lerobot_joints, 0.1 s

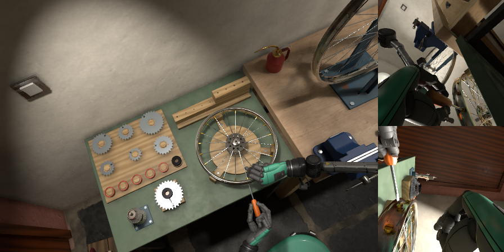R joints 57 48 -79 98 2 9 2, 554 -23 147, 83 36 -42, -25 92 31, 0, tips 21 44 80, 17 48 125, 6 44 75, -10 40 66, -23 39 60. L joints 17 41 -63 91 20 39 -80, 437 23 53, 92 -35 20, 37 93 -7, 11, tips 14 -32 124, 22 -59 125, 6 -57 125, -10 -43 56, -22 -42 50. Torso joints 331. Base. Camera 387 207 1181, 39 -13 -91, -54 -83 -11
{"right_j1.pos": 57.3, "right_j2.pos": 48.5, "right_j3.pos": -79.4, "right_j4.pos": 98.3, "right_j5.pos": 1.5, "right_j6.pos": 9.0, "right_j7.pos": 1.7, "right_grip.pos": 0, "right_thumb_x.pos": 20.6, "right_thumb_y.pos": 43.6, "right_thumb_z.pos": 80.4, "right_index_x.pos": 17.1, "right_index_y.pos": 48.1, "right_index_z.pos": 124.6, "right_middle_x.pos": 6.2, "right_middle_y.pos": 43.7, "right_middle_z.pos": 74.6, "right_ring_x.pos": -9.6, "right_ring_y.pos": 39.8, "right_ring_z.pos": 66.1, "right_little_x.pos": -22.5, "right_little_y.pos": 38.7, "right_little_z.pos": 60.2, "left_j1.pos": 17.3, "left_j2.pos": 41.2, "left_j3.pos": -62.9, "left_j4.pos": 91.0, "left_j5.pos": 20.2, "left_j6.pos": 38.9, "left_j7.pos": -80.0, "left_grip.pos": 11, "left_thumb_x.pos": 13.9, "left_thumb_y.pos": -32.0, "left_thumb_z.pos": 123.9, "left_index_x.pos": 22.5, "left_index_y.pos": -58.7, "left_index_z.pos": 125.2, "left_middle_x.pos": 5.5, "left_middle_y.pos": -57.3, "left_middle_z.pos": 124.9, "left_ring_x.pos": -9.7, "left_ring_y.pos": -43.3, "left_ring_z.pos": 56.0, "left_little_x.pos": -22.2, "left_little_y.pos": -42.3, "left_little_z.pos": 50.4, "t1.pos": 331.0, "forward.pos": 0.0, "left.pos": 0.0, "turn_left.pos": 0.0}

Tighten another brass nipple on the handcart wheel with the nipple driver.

{"right_j1.pos": 57.2, "right_j2.pos": 48.4, "right_j3.pos": -79.4, "right_j4.pos": 98.2, "right_j5.pos": 1.5, "right_j6.pos": 9.1, "right_j7.pos": 1.6, "right_grip.pos": 0, "right_thumb_x.pos": 20.6, "right_thumb_y.pos": 43.7, "right_thumb_z.pos": 79.9, "right_index_x.pos": 17.3, "right_index_y.pos": 48.1, "right_index_z.pos": 124.3, "right_middle_x.pos": 6.2, "right_middle_y.pos": 43.7, "right_middle_z.pos": 74.5, "right_ring_x.pos": -9.7, "right_ring_y.pos": 40.0, "right_ring_z.pos": 66.7, "right_little_x.pos": -22.5, "right_little_y.pos": 38.7, "right_little_z.pos": 60.1, "left_j1.pos": 20.5, "left_j2.pos": 33.3, "left_j3.pos": -67.2, "left_j4.pos": 75.9, "left_j5.pos": 24.7, "left_j6.pos": 62.3, "left_j7.pos": -63.5, "left_grip.pos": 0, "left_thumb_x.pos": 16.0, "left_thumb_y.pos": -51.2, "left_thumb_z.pos": 117.0, "left_index_x.pos": 20.9, "left_index_y.pos": -44.9, "left_index_z.pos": 120.4, "left_middle_x.pos": 5.6, "left_middle_y.pos": -50.1, "left_middle_z.pos": 121.7, "left_ring_x.pos": -9.8, "left_ring_y.pos": -43.4, "left_ring_z.pos": 56.0, "left_little_x.pos": -21.9, "left_little_y.pos": -42.4, "left_little_z.pos": 50.4, "t1.pos": 331.5, "forward.pos": -0.1, "left.pos": 0.0, "turn_left.pos": 0.0}
